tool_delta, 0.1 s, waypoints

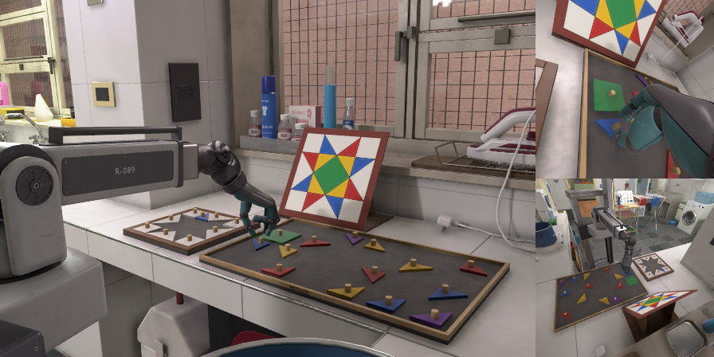R -30 393 1172, 1 100 0, 97 -1 24, 22, tips 14 29 122, 23 66 123, 6 66 123, -9 31 78, -18 32 70. Base. Camera 1307, -1 21 98, 100 3 0

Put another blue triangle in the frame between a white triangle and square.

R499500507500500500499t500501500i500498499m500499500r500500499l500500500 B500500500
